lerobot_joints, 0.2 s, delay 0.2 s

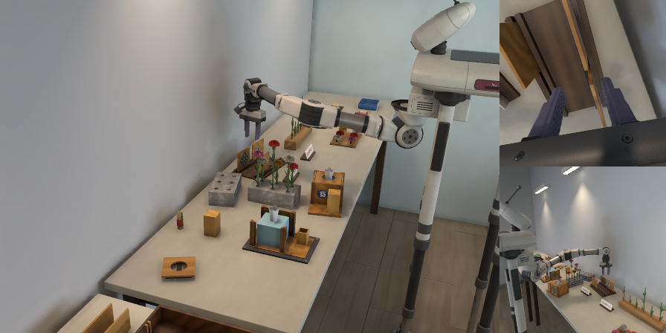R joints -24 100 92 61 80 93 -112, 887 -78 951, 0 0 -100, 96 -27 0, 45. Torso joints 608. Base. Camera 135 1923 1742, 33 -86 -40, -93 -36 2
{"j1.pos": -23.9, "j2.pos": 100.0, "j3.pos": 92.2, "j4.pos": 61.0, "j5.pos": 80.3, "j6.pos": 92.8, "j7.pos": -111.7, "grip.pos": 41, "t1.pos": 608.2, "forward.pos": 0.0, "left.pos": 0.0, "turn_left.pos": 0.0}

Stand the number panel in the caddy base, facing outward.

{"j1.pos": -19.4, "j2.pos": 100.0, "j3.pos": 92.7, "j4.pos": 58.9, "j5.pos": 80.1, "j6.pos": 92.7, "j7.pos": -118.2, "grip.pos": 41, "t1.pos": 608.2, "forward.pos": 0.2, "left.pos": 0.0, "turn_left.pos": 0.0}
